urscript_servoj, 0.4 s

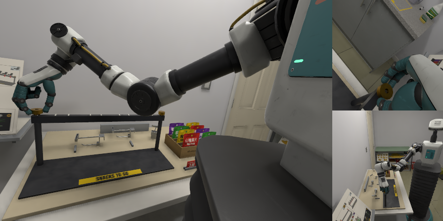R joints 49 18 71 44 -97 -47, 609 -295 1065, 0 -1 -100, 64 77 0, 25, tips 15 29 124, 24 69 126, 6 68 126, -10 40 66, -21 39 59. Torso joints 454. Base. Camera 205 145 1230, 2 -97 -24, -99 -5 14
servoj([0.8510, 0.3196, 1.2375, 0.7674, -1.6869, -0.8236])
rq_move(188)
set_thumb([0.015, 0.029, 0.124])
set_index([0.024, 0.069, 0.126])
set_middle([0.006, 0.068, 0.126])
set_ring([-0.010, 0.040, 0.066])
set_little([-0.021, 0.039, 0.059])
set_torso([0.454])
set_base([0.000, 0.000, 0.0000])

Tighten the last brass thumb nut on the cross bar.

servoj([0.6771, 0.1677, 1.5105, 0.1675, -1.5433, -0.0196])
rq_move(241)
set_thumb([0.018, 0.057, 0.112])
set_index([0.022, 0.054, 0.121])
set_middle([0.005, 0.051, 0.118])
set_ring([-0.010, 0.040, 0.061])
set_little([-0.020, 0.040, 0.054])
set_base([0.000, 0.000, 0.0001])
